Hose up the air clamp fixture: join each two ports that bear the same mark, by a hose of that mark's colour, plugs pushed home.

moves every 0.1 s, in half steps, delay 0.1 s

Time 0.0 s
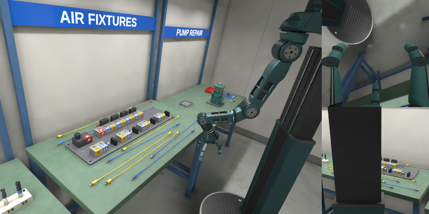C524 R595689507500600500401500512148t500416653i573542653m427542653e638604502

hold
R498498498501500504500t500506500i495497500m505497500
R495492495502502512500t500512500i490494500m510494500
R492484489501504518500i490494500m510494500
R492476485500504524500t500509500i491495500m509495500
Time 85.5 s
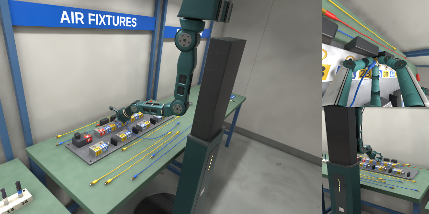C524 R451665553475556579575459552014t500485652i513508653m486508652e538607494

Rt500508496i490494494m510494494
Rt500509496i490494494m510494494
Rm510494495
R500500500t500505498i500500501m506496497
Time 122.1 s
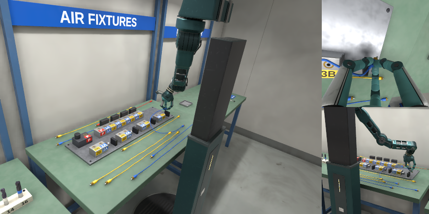C524 R530666613501596527578483560004t500486652i503502648m489507652e538592544

Rm503497498
Rm503497498
Rt500503499m503497498
hold
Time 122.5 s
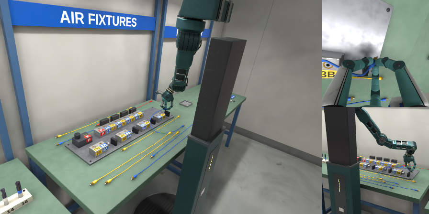C524 R530666613501596527578483560008t500485651i508504649m488507652e538592544

hold
R500502502496502501500
R501504504492502501500
R500506502492500501500m503497499
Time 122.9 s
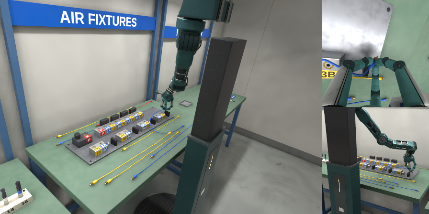C524 R530667613501597525579484559009t500485652i508505649m488507652e538592545

R501508496m503497499
R501510492m503497499
R501512490i499499500m504496498
R500512488t500504498i498499499m505495497
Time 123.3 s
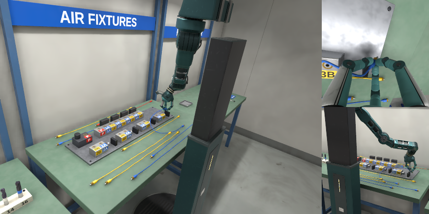C524 R530667613500597524579485560008t500486651i508505649m488507652e539589547

R500514486t500505498i497498499m506495496
Rt500506498i496498498m508494496
Rt500506497i495497497m509494495
Ri495497497m509493495
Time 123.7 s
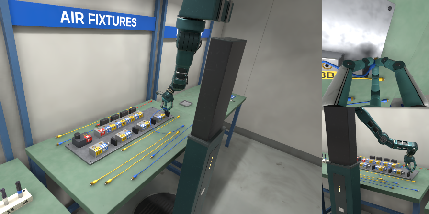C524 R530668613500597524579485560007t500486651i507504649m488507652e539590547

Rt500506497m509493495
Rm509493495
hold
R500510488m509493495
Rm509493495
